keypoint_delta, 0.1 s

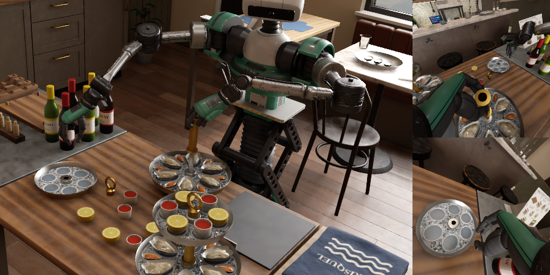R -389 924 1656, 1 100 1, -92 1 -39, 16, tips 15 31 124, 24 62 125, 7 62 125, -10 40 66, -21 39 60. L 35 785 1602, -28 88 39, 79 -2 62, 23, tips 14 -26 124, 24 -64 126, 6 -64 125, -10 -43 56, -22 -41 51. Base. Camera 1061, 4 46 88, 100 -9 0

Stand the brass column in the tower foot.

R500499500504500502496501498t500500500i501500500m500500500r500500500l500500500 L500533500489501491512500509t503482495i499510497m500508497r500500500l500500500 B500500500
